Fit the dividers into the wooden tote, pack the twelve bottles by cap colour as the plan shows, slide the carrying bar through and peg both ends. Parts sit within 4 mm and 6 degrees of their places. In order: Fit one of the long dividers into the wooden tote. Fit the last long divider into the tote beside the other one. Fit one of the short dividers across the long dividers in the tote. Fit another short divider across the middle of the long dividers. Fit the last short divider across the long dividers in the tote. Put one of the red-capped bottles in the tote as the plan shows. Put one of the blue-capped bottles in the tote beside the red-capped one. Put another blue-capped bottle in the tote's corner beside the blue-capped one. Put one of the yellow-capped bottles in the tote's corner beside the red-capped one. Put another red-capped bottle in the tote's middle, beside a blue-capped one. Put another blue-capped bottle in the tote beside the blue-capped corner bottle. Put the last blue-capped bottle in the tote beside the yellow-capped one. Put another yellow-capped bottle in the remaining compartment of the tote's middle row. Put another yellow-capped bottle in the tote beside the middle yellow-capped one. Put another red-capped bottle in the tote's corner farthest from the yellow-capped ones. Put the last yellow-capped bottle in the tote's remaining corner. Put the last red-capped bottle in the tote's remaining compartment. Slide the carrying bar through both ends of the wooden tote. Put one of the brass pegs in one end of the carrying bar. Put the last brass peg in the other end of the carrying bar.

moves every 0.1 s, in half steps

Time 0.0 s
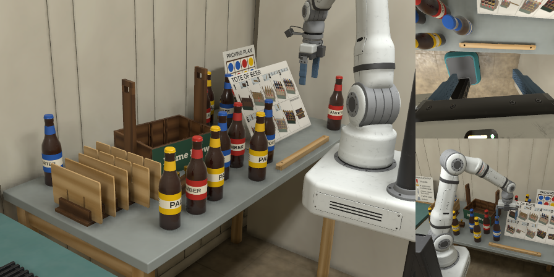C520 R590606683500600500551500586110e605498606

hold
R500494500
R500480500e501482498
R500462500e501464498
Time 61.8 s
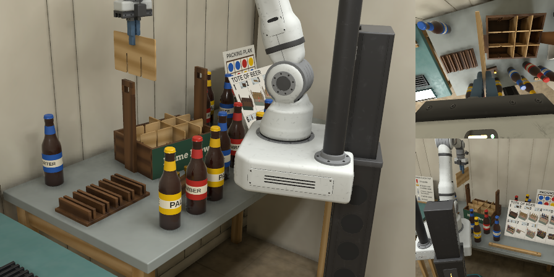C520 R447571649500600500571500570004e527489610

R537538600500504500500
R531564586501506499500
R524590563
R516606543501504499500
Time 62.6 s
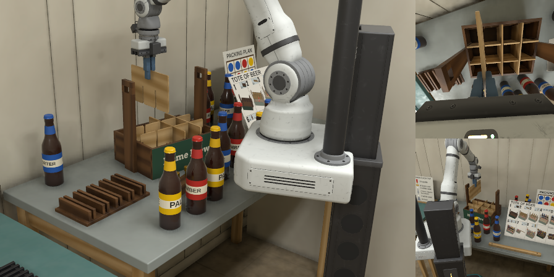C520 R454606670500600500574500567004e517496625

R501576499
R501554499
R501526499
hold
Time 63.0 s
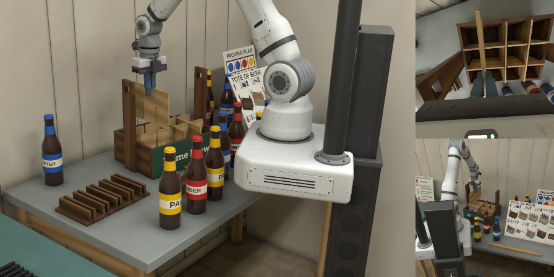C520 R454618670500600500574500567004e512500628

R500498500
hold
R500502500
R500512500
R500524500
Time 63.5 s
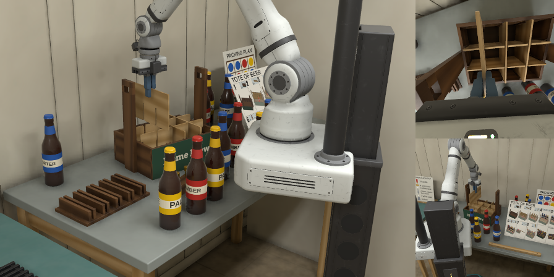C520 R454619670500600500574500567004e511500628

R500530500
R500530500
R500530500
R501532499
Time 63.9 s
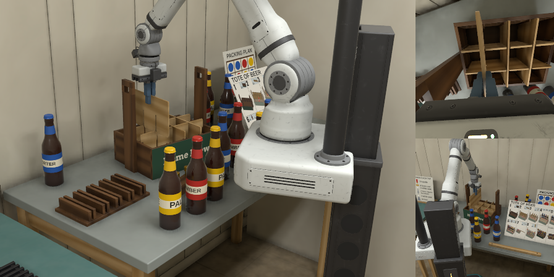C520 R454626670500600500574500567004e509503630

R500538500
R500542500
R500552500
R500562500
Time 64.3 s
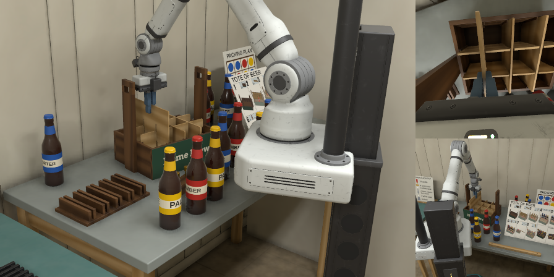C520 R454633670500600500574500567004e504507633

R500568500
R500568500
R500562500
R500554500
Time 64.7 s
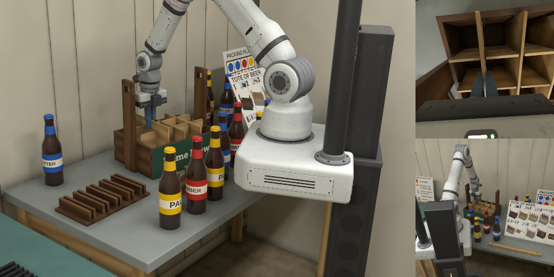C520 R454647670500600500574500567004e498515638

R500540500
R500528500
R500514500
hold
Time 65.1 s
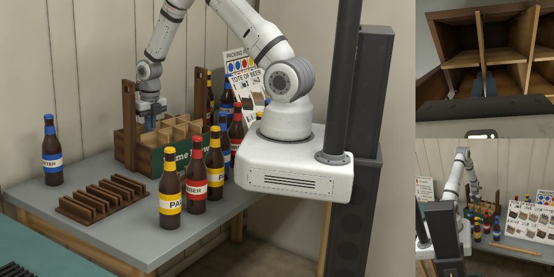C520 R454654670500600500574500567004e495518640

hold
R501504499500500500520
hold
hold
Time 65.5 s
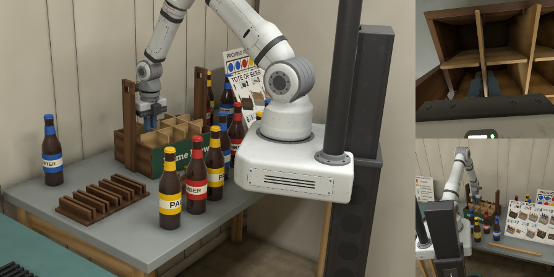C520 R454655670500600500574500567011e495519640

hold
hold
hold
R500488500
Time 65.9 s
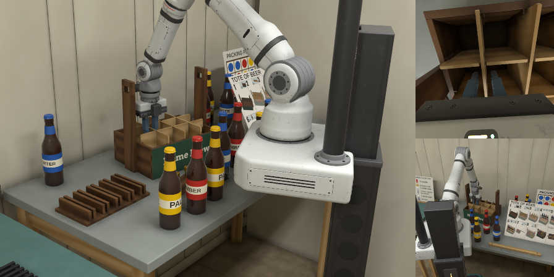C520 R454655670500600500574500567024e495519640

R500468500
R501444504
R504422507
R511410520500500500507
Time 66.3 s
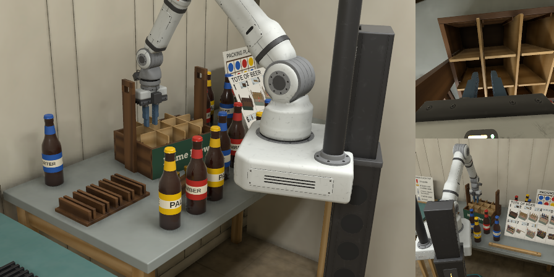C520 R455642671500600500574500567024e500512637

R523410542
R532418563500500500514
R539430579
R543440586499500499511
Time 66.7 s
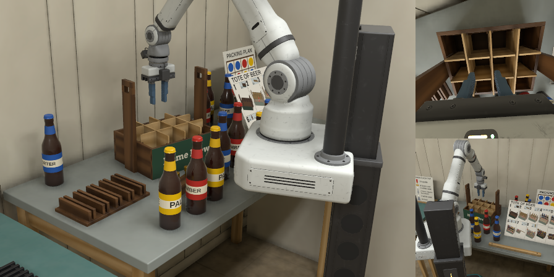C520 R462626684500600500574500567043e510505637

R547448590
R548454592500502500508
R550458593
R550462596501500499503
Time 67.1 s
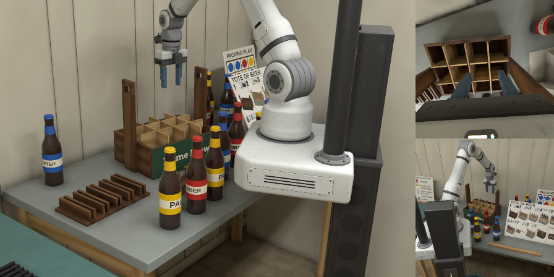C520 R472617703499600500575501566056e518504643

R548466598
R549470599
R551472598
R552476599
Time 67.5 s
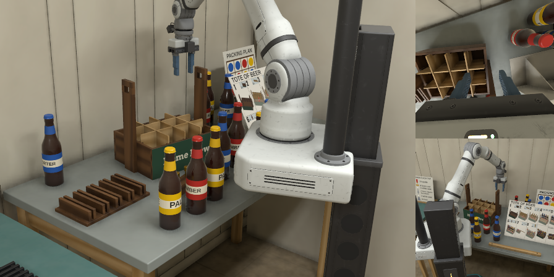C520 R482611723500600500575500566056e523508652

R552480599
R551486601
R551492601
R548506595
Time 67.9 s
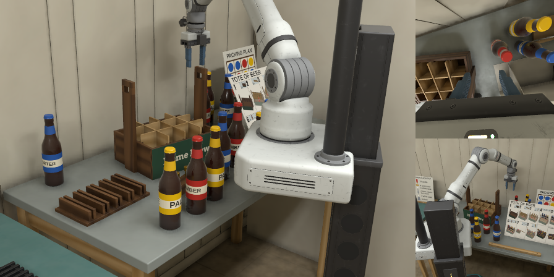C520 R491608741500600500575500567056e527515663

R544522585
R532534563
R519538537
R508530514
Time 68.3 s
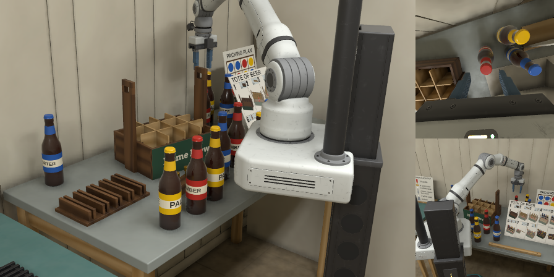C520 R498615755500600499575500566056e529525672

hold
hold
R500500500
hold
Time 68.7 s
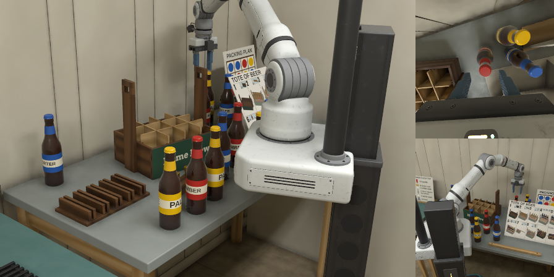C520 R499616755500600500575500566056e529526673

R501508499
R504520496
R506536495
R504548499
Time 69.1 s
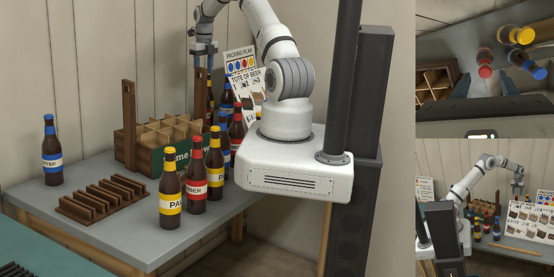C520 R499620755500600500575500566056e529527673

R501554499
R501554499
R501546499
R500538500
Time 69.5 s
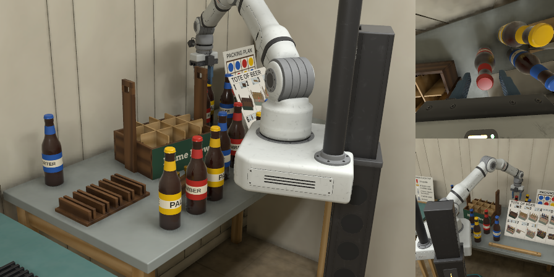C520 R500631754500600500575500566056e528531676

R500526500
hold
hold
hold
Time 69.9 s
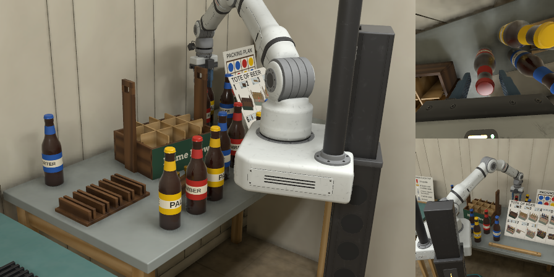C520 R500634754500600500575500566056e527533677

R500500500500500500460
R500500500500500500460
R500500500500500500460
R500500500500500500460
R500500500500500500460
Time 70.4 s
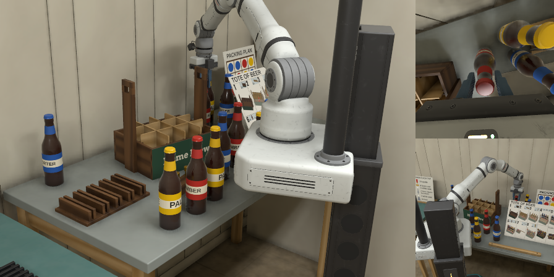C520 R500634754500600500575500566035e527533677

R500500500500500500465
hold
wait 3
R500480500
R499460499
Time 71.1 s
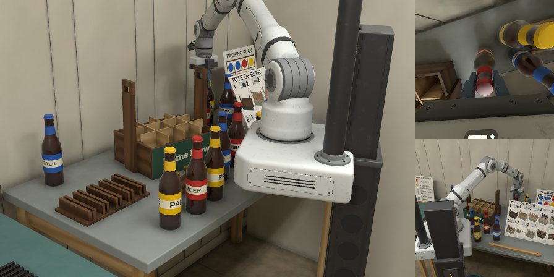C520 R500634754500600500575500566031e527532677

R495432491
R488412481
R476406465
R465410451
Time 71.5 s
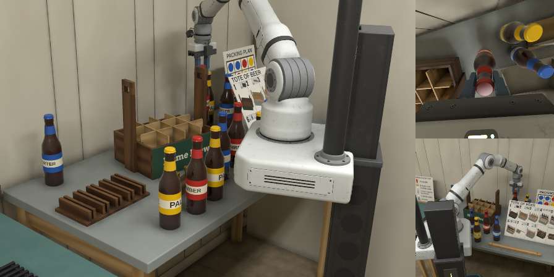C520 R497618751501600500575500566031e528524671

R457420436
R453426429
R450434424
R447442423
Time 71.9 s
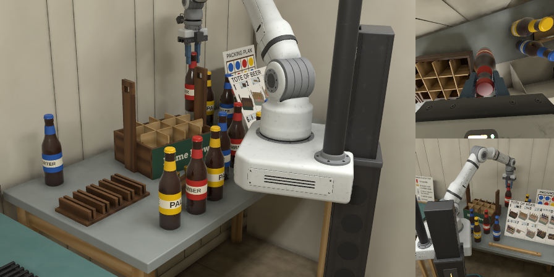C520 R487603737501600500575500566031e526512659

R446448419
R444452418
R443456416
R443460416
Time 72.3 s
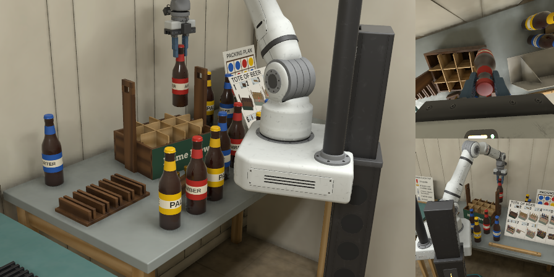C520 R476594720501600500575500566031e523504647

R444466418
R447474421
R457488434
R467502451
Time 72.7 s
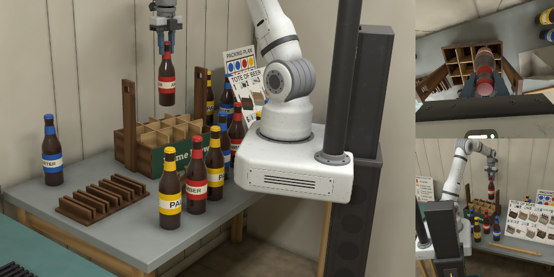C520 R466590706501600500575499566031e521500638

R482516473
R492522488
R500516497
hold
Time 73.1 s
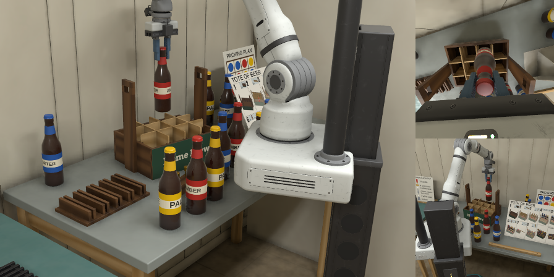C520 R462594701500600500575500566031e520500637

hold
hold
hold
hold
R500510500
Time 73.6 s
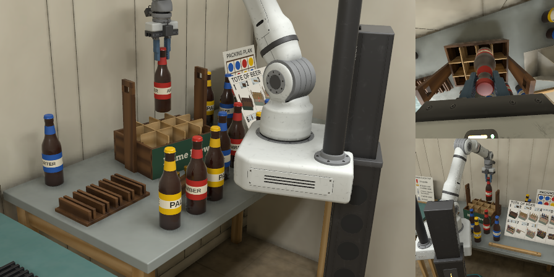C520 R463594701500600500575500566031e520500637

R500526500
R500534500
R501532499
R501532499
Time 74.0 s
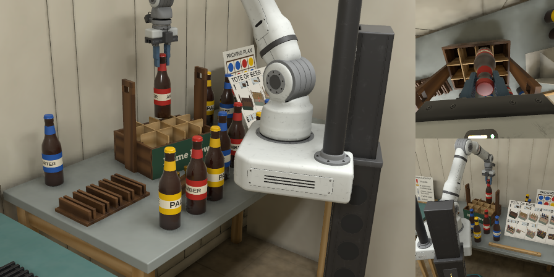C520 R462600701500600500575500566031e518502639

R501538499
R501552499
R501566499
R501574499
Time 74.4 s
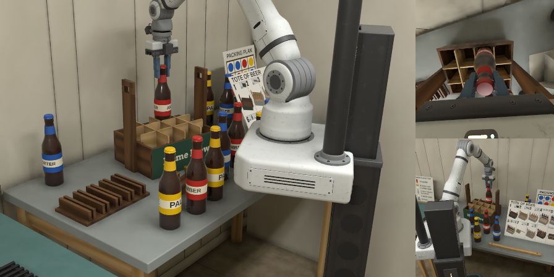C520 R462611701500600500575500566031e515505642

R501576499
R501570499
R500560500
R501546499
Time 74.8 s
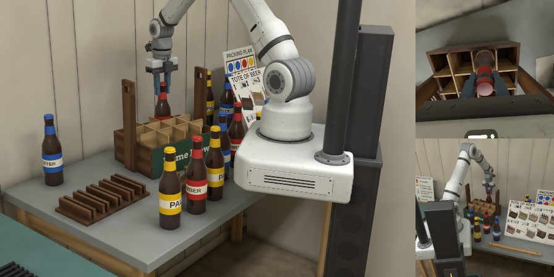C520 R462625701500600500575500566031e511511647

R501530499
R501512499
R500500500
hold
hold
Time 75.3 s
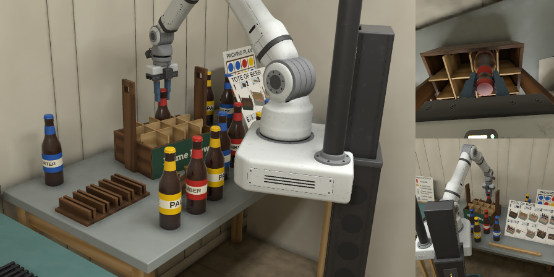C520 R462631701501600500575500566031e509513648

R500500500501500501515
hold
hold
hold
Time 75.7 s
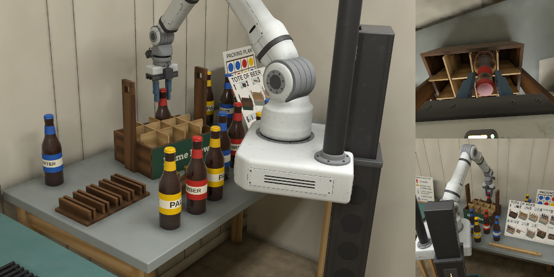C520 R462631701500600500575500566040e509513648

hold
R501500499
R501488499
R500466500
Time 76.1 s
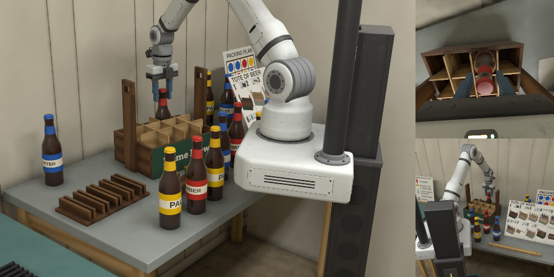C520 R462631701500600500575500566046e510512648

R500446500
R501434501
R514438515
R531446536
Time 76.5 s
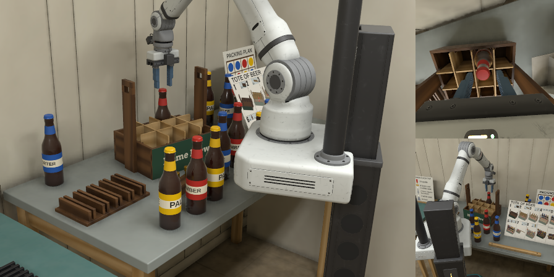C520 R464617703500600501575500567046e514507644

R551458559499500499504
R564470577
R574480587500500500506
R577486590
